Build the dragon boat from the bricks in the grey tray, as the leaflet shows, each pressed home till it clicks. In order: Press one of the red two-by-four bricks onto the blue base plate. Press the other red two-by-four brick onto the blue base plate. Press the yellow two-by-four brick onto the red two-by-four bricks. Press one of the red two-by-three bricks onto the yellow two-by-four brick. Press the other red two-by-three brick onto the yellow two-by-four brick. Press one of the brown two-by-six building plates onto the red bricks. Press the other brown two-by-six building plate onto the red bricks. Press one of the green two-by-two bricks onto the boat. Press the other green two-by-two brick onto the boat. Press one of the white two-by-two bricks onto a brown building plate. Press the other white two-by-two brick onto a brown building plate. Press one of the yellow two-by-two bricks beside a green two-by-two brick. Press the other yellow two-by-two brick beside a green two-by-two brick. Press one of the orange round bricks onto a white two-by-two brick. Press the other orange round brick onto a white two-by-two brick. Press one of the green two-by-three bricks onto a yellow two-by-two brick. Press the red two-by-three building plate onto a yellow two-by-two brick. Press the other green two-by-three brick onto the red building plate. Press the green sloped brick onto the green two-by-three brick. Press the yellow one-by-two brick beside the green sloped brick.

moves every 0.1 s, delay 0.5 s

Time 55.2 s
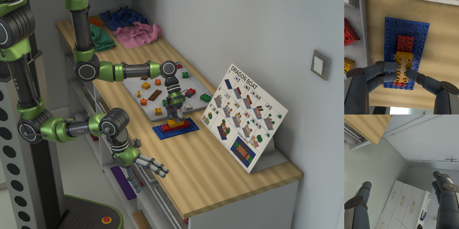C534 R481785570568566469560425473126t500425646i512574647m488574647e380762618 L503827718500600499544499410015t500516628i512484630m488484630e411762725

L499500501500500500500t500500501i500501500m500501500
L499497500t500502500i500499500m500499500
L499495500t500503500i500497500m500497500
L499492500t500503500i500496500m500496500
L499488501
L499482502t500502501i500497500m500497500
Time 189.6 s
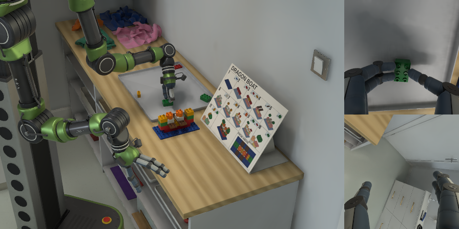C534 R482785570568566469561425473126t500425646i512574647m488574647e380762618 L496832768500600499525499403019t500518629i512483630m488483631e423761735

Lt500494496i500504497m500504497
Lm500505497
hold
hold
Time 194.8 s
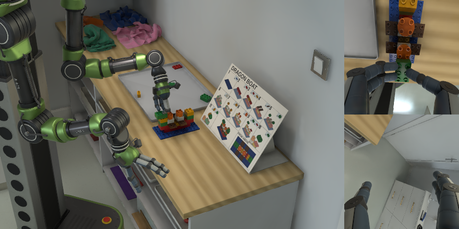C534 R482785570568566469560425473126t500425646i512574647m488574647e380762618 L489811712500600499539499408015t500517629i512485630m488485631e396761725

hold
hold
hold
hold
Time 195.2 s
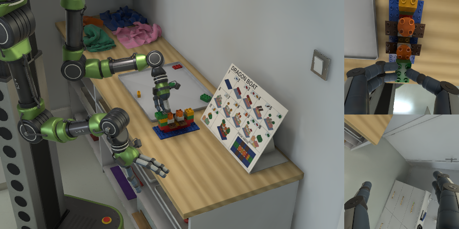C534 R482785570568566469560425473126t500425646i512574647m488574647e380762618 L490812712500600499539499408015t500517629i512485630m488485630e397761725

L499504501t500497499i500502499m500503499
L499500500500499500500t500500501i500501500m500501500
L499497500t500502500i500498500m500499500
L499495500t500503500i500497500m500497500
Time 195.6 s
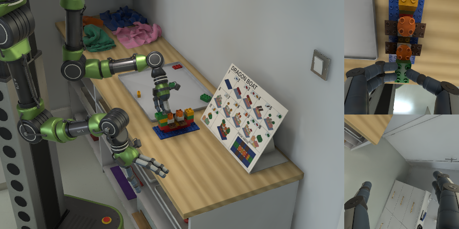C534 R481785570568566469560425473126t500425646i512574647m488574647e380762618 L489813712500600499539499408015t500516628i512484630m488485630e397761725

L499492500t500504500i500496500m500496500
L499489501i500496500m500496500
L499483502t500502501m500497500
L499478505t500502501
L500476512500501500500
L502477522501504499500t500501501m500499501
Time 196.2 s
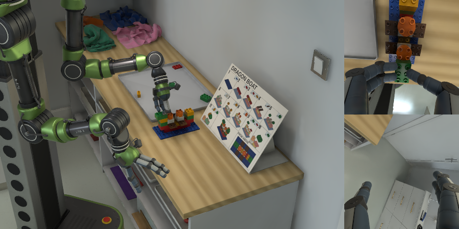C534 R482785570568566469561425473126t500425646i512574647m488574647e381762618 L490812712500600499540499408018t500518628i512483630m488484630e396761725

L504483537501509499500
L505489550502516498500
L504494557504522492500
L504497559507527486500
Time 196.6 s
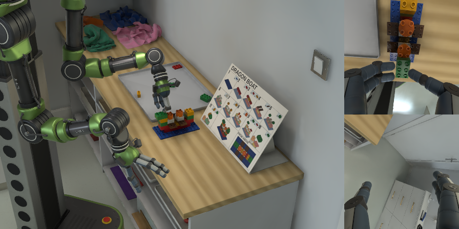C534 R482785570568566469560425473126t500425646i512574647m488574647e380762618 L489807712500600499540499408025t500521629i512479630m488480630e397761725

L502499559512531479500
L502500558518535476500
L502501556524537477500
L502501554528538480500
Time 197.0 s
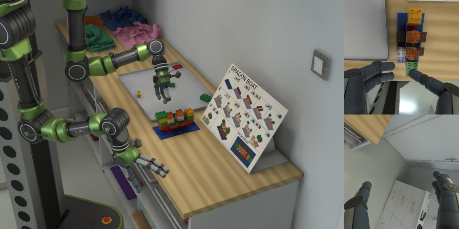C534 R482785570568566469560425473126t500425646i512574647m488574647e380762618 L491802722502600500532500405026t500522629i512479630m488479631e400762724

L503501553531538485500
L503501552534538491500
L504500551535539498500
L504500550535539504500
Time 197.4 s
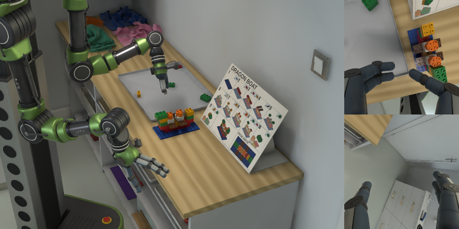C534 R482785570568566469560425473126t500425646i512574647m488574647e380762618 L493801743526596509497510401026t500522629i512479630m488479631e401762721

L504500550534540509500
L504500549532540513500
L504499549529541517500
L505499549525541520500
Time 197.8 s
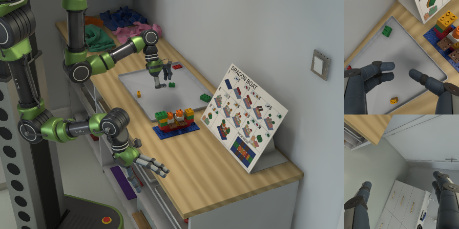C534 R482785570568566469560425473126t500425646i512574647m488574647e380762618 L494801761548584524462545419026t500522629i512479630m488479631e401762720

L505498549520542523500
L506498548515542526500
L506498548510543527500
L506498548505544527500
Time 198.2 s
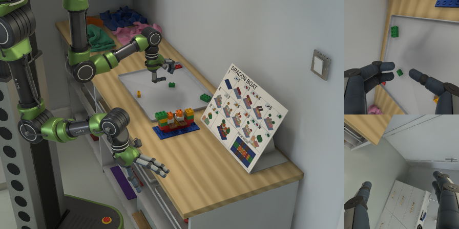C534 R482785570568566469560425473126t500425646i512574647m488574647e380762618 L496801777554579530430562464026t500522629i512479630m488479631e407762724

L506498548500545526500
L506498549496546524500
L506498550493547521500
L505498552492548518500
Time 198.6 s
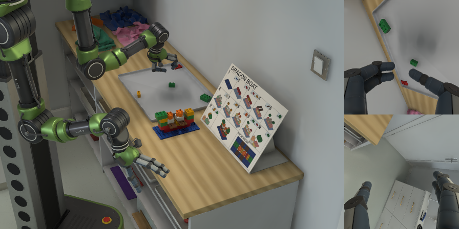C534 R482785570568566469560425473126t500425646i512574647m488574647e380762618 L498801792546586524411544513026t500522629i512479630m488479631e419762731

L505498554493549513500
L505498557496550508500
L506498562497551503500
L506498565498550500500
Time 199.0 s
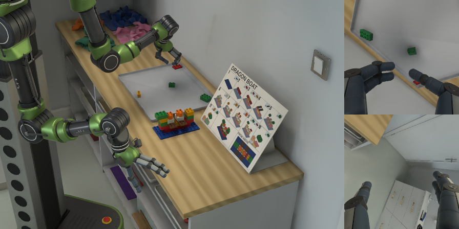C534 R482785570568566469561425473126t500425646i512574647m488574647e380762618 L500801807528596504421520557026t500522629i512479630m488479631e433757744

L506498565499545499500
L505498560500538499500
L504498549500528499500
L503498536500519499500
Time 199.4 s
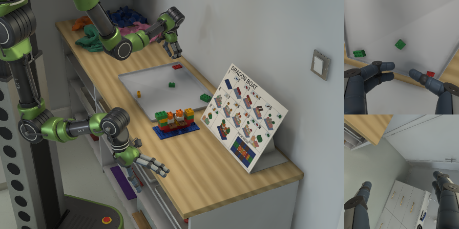C534 R482785570568566469561425473126t500425646i512574647m488574647e380762618 L501801825510598485459518590026t500522629i512479630m488479631e442750759

L502498521500511499500
hold
hold
hold
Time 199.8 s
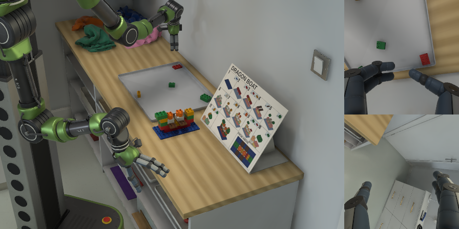C534 R482785570568566469561425473126t500425646i512574647m488574647e380762618 L503801845501598480506520598026t500522629i512479630m488479631e448740773

hold
hold
hold
hold
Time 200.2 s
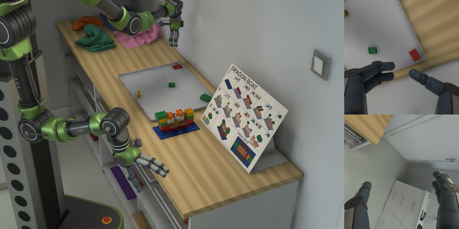C534 R482785570568566469561425473126t500425646i512574647m488574647e380762618 L504801852498598479518521596026t500522629i512479630m488479631e449735778

L499499498
hold
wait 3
R499502499 L499501500
R499507499e501508500 L499506500e500507500
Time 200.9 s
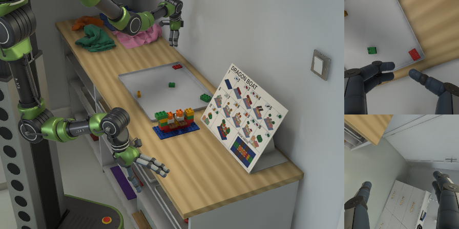C534 R482785570568566469561425473126t500425646i512574647m488574647e380762618 L504801852499598480519520596026t500522629i512479630m488479631e449735778

R499516499e501516500 L499514500e500516500
R498525500e500524500 L498524499e500525500
R499532500e499528501 L499531499e500527500
R499533500e499529501 L499533499e500528500
R499532500e499529500 L499531500e500528501
R498529499e500529500 L499528500e500528500
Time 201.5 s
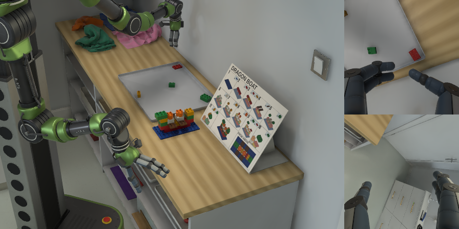C534 R482785570568566469560425473126t500425646i512574647m488574647e380762618 L504802852499598480519520596026t500522629i512479630m488479631e449736778

R498529499e500529500 L499528500e500528500
R499528499e501529500 L499527499e500529500
R499526500e501529499 L499525499e500529500
R499520500e503527499 L499519499e500528499
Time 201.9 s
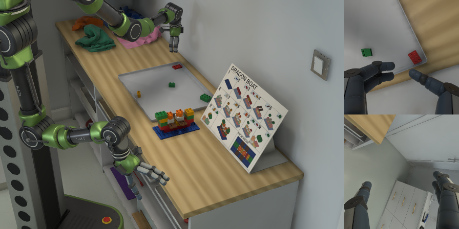C534 R482794570568566469560425473126t500425646i512574647m488574647e380770618 L504811852499598479519520596026t500522629i512479630m488479631e449744778

R499512500 L499511499
R499505499
hold
hold
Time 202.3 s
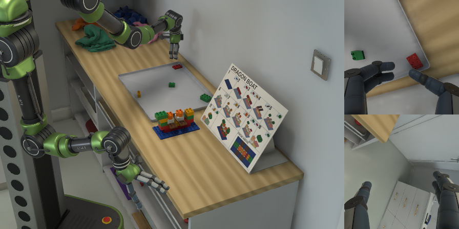C534 R482805570568566469560425473126t500425646i512574647m488574647e380782618 L504822852499598480519520596026t500522629i512479630m488479631e449756778

hold
L499500500
hold
L499502501t500495500i500504501m500505500
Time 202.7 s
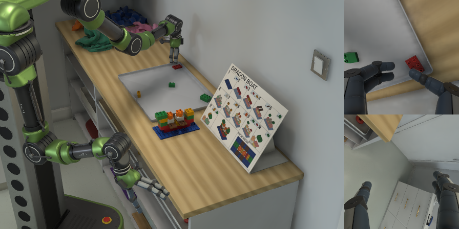C534 R482809570568566469561425473126t500425646i512574647m488574647e380787618 L504826852499598480519520596026t500522629i512479630m488479631e449760778

L500506504
L501511506t500495500i500505500m500505500
L501514507t500495500i500505500m500505500
L501516505501501500500t500495500i500505500m500505500
L500517504t500495500i500505500m500505500
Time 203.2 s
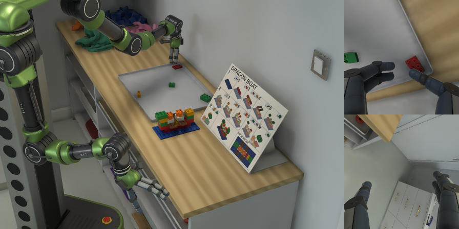C534 R482809570568566469561425473126t500425646i512574647m488574647e380787618 L504826852499598479519520596024t500521630i512480630m488480631e449760778

L500515502t500499500i500501500m500501500
L499511500t500497499i500502499m500502499
L498506498t500498500i500503500m500502500
L497502495t500498499i500502499m500502499
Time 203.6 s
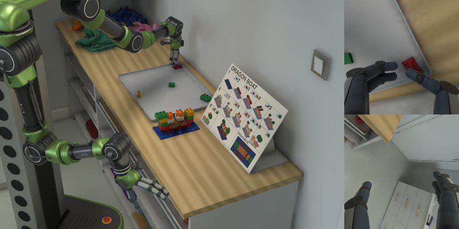C534 R482809570568566469561425473126t500425646i512574647m488574647e380787618 L504831854498598479519521596012t500514630i512486631m488486631e451757781

L496501492t500497499i500503499m500503499
L494500490t500500501i500501500m500501500
L493500488
L492499487t500502502
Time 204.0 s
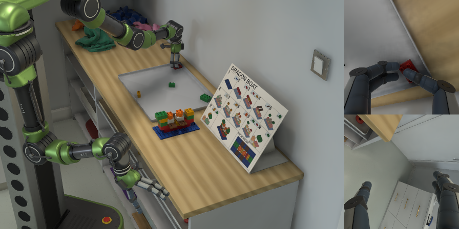C534 R482809570568566469561425473126t500425646i512574647m488574647e380787618 L505835855498598480520520596006t500511629i512488631m488488631e452755782

L492500485
L492500485
L493500486t500502501
L494500488
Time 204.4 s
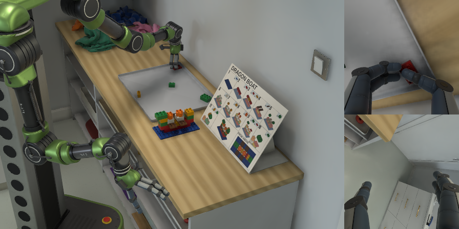C534 R482809570568566469561425473126t500425646i512574647m488574647e380787618 L504835852499598481520519596002t500509629i512491630m488491630e450759779

L495499491t500502501
L496497494
L498494497
L498491498
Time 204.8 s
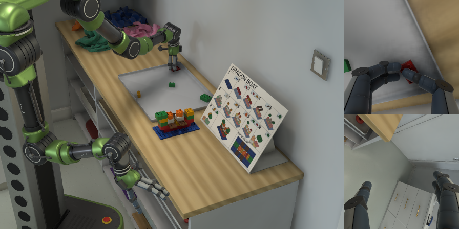C534 R482809570568566469561425473126t500425646i512574647m488574647e380787618 L502835849499598481520519596002t500510629i512491630m488491630e447763775

L499490499t500499500
L499492499
L499495500
hold
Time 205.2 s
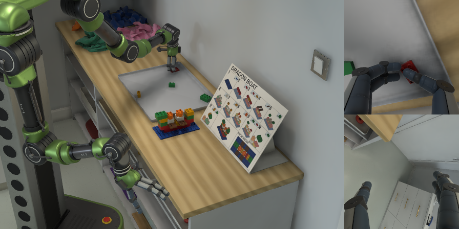C534 R482809570568566469561425473126t500425646i512574647m488574647e380787618 L500834846498598480520519596004t500512630i512491630m488491630e445767772

hold
hold
L499488500t500504499i500496500m500496500
L499479500500498499500t500512499i500488500m500488500
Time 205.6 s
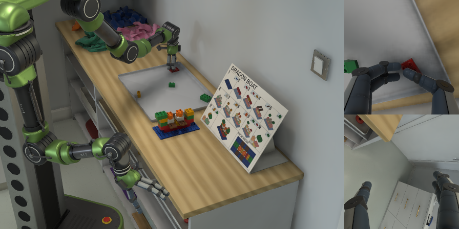C534 R482809570568566469561425473126t500425646i512574647m488574647e380787618 L500832846498598480520520596003t500511630i512491630m488491630e445767772

L499476500502493499500t500511500
L499480500504486500500
L500486501507476501500
L500489502509467502500
L500493503511461502500
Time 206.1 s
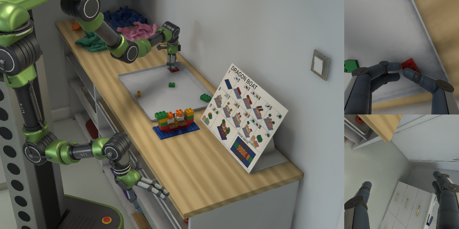C534 R482809570568566469561425473126t500425646i512574647m488574647e380787618 L500831846498598480520520596007t500513629i512489630m488489630e445767772

L501496503511460503500
L501498504510465504500
L501499503508473504500
L500500502505483503500
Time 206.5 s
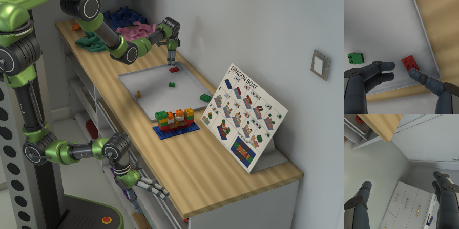C534 R482809570568566469560425473126t500425646i512574647m488574647e380787618 L501825846501599485503515599026t500522630i512479630m488479631e445768770

hold
hold
hold
hold
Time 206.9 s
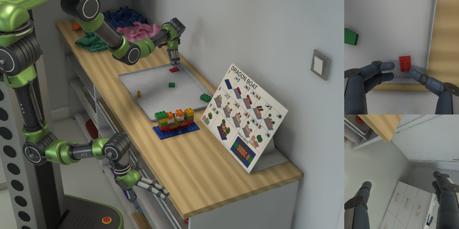C534 R482809570568566469561425473126t500425646i512574647m488574647e380787618 L501824848502600497462503592027t500522630i512479631m488479631e449766769

L499504500
L499510500
L499519501
L500525501
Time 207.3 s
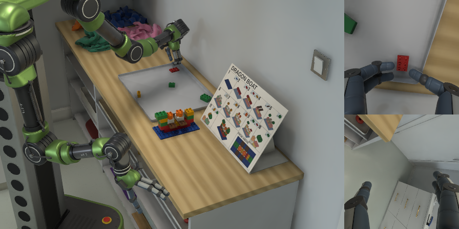C534 R482809570568566469561425473126t500425646i512574647m488574647e380787618 L501824848500600500452500588027t500522630i512479631m488479631e451765770

L499526501
L499522500
L499513500
hold
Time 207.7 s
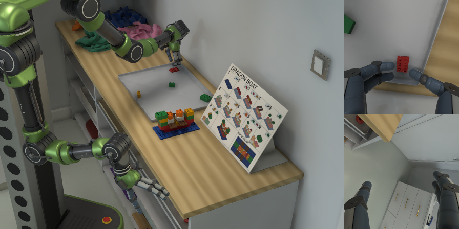C534 R482809570568566469561425473126t500425646i512574647m488574647e380787618 L501826848500600500452500588027t500522630i512479631m488479631e451765770

hold
hold
L499499499
hold
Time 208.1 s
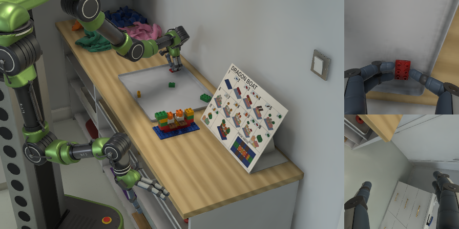C534 R482809570568566469561425473126t500425646i512574647m488574647e380787618 L501835849500600500452500588027t500522630i512479631m488479631e452764771

Lt500495500i500505500m500505500
hold
Lt500495500i500505500m500505500
Lt500495500i500505500m500505500
Lt500495500i500505500m500505500
Lt500495500i500502500m500505500
Lt500498498m500501499
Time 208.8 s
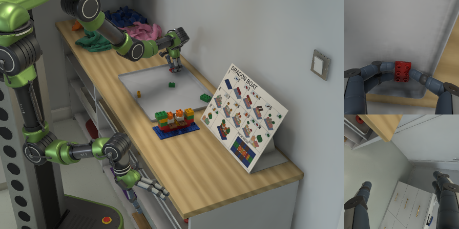C534 R482809570568566469561425473126t500425646i512574647m488574647e380787618 L501835849500600500452500588022t500520630i512481631m488481631e452764771

Lt500496497i500503498m500503498
Lt500494495i500505497m500504497
hold
hold
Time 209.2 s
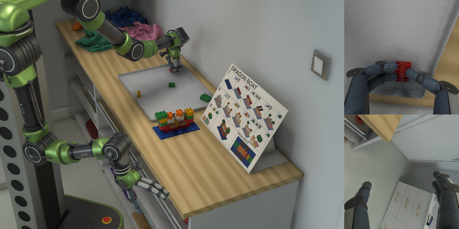C534 R482809570568566469561425473126t500425646i512574647m488574647e380787618 L501835849500600500452500588015t500516630i512484631m488485631e452764771

hold
R499498500 L499497499
R499493500e501494500 L499493499e500494500
R499486500e501487500 L499486500e500487501
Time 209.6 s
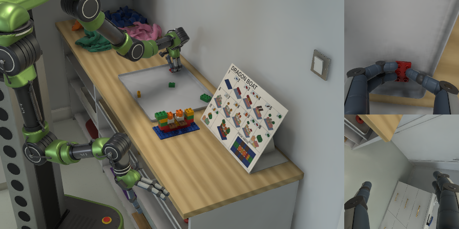C534 R482809570568566469561425473126t500425646i512574647m488574647e380787618 L501835849500600500452500588015t500516630i512485631m488485631e452764771

R499478499e501479500 L499477500e501478501
R498471499e501474499 L499470500e500474500
R498466499e502472499 L499465499e500472500
R499467499e502471499 L499466499e500472500
R499470500e501472499 L499469499e500471500
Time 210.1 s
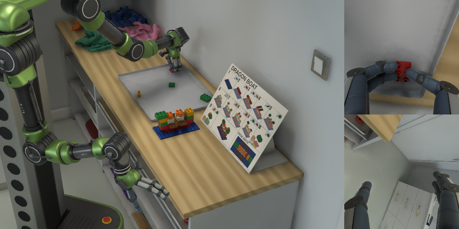C534 R482808570568566469561425473126t500425646i512574647m488574647e380785618 L501834849500600500452500588015t500516630i512485631m488485631e452762771

R499472500e501472500 L499471499e501471501
R499472500e500472500 L499471500e501471501
R499472499e500472500 L499471500e500471501
R499472499e500472500 L499471500e500471501
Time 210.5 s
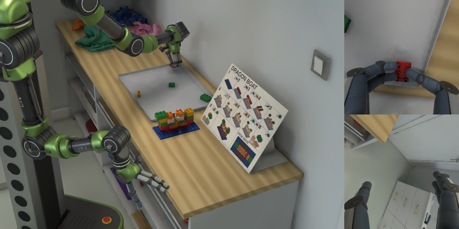C534 R482799570568566469560425473126t500425646i512574647m488574647e381777617 L501825849500600500452500588015t500516630i512485631m488485631e452754771

R498472499e500472500 L498470499e500472500
R498472500e500472500 L499470499e500472500
R498473500e500472500 L499472499e500472501
R499473500e500472500 L499472499e501471501
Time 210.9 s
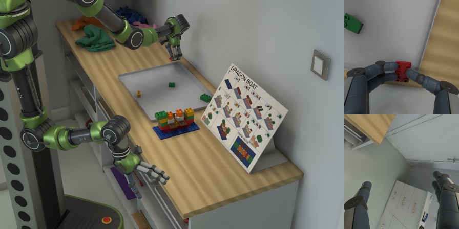C534 R482790570568566469561425473126t500425646i512574647m488574647e381768617 L501816849500600500452500588015t500516630i512485631m488485631e452745771

R499474499e500472500 L499474500e501470501
R499478499e499472501 L499477500e501470502
R499485499e499480501 L498484500e501478502
hold
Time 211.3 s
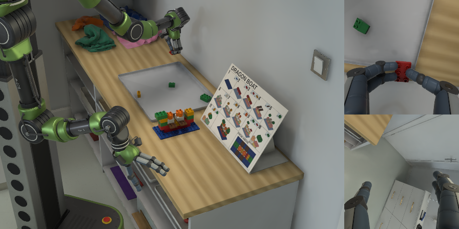C534 R482781570568566469560425473126t500425646i512574647m488574647e381759618 L501806849500600500452500588015t500516630i512485631m488485631e452736771

hold
L499498499
hold
hold
